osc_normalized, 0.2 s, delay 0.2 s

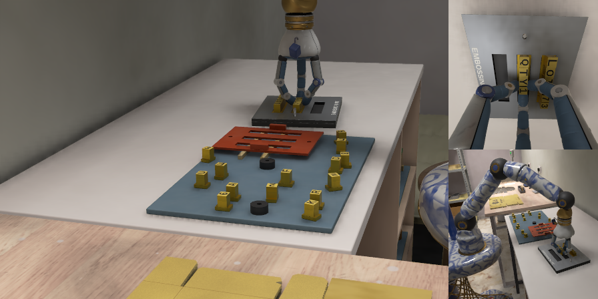R 506 -253 34, -1 3 -100, 92 -38 -2, 13, tips 0 -14 146, 13 7 145, -12 6 145. Base. Camera 165 1185 395, 32 -90 -31, -94 -33 -3

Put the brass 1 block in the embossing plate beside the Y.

[0.000, 0.000, 0.000, 0.000, 0.000, 0.000, 0.73, 0.000, -0.031, 0.005, 0.019, 0.016, 0.005, -0.017, 0.012, 0.004, 0.000, 0.000, 0.000]
